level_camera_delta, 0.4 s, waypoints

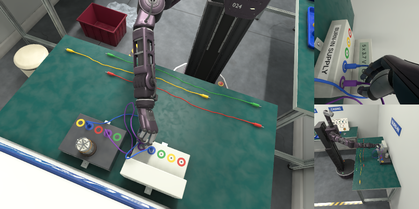R -18 613 159, -42 68 -61, 60 -29 -74, 13, tips 12 27 105, 20 52 105, 5 52 105, -8 34 55, -18 33 50. Base. Camera 713, 5 90 44, 100 -6 0

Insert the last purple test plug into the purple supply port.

R500502500500500500487t500510500i500493500m500492500r500500500l501499500 B500500500
